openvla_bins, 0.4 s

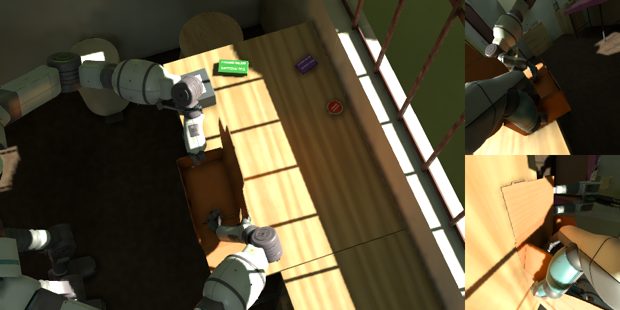R -8 188 1916, -4 -59 81, -93 32 19, 64, tips 21 16 153, 30 100 155, 6 100 154. L -122 5 1974, 6 49 87, -25 -83 49, 0, tips 23 -50 151, 24 -73 153, 9 -55 78. Base. Camera 2644, -3 -39 -92

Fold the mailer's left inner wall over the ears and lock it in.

128 128 128 128 128 128 147 128 128 128 128 128 128 128 128 128 128 127 126 111 132 127 0 128 128 128 128 128 128 128 128 128 128 128 128
